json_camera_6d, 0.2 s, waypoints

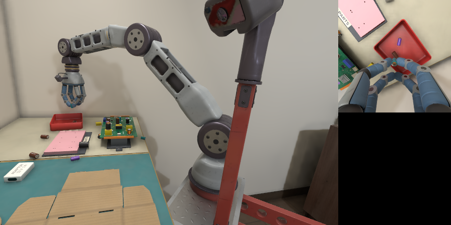R -454 -44 868, -7 96 25, -97 -13 22, 6, tips 19 -11 147, 18 11 147, -18 5 145, -18 -5 145. Base. Camera 1129, 8 -96 -26
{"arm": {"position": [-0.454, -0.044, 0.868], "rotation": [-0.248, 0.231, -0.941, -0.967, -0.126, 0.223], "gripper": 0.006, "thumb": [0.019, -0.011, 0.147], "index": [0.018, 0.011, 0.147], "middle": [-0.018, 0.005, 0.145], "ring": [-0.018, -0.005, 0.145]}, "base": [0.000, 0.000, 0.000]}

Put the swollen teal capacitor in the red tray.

{"arm": {"position": [-0.486, -0.042, 0.867], "rotation": [-0.236, 0.236, -0.943, -0.969, -0.132, 0.209], "gripper": 0.000, "thumb": [0.019, 0.006, 0.138], "index": [0.018, -0.015, 0.133], "middle": [-0.018, -0.016, 0.133], "ring": [-0.018, 0.016, 0.133]}, "base": [0.000, 0.000, 0.000]}
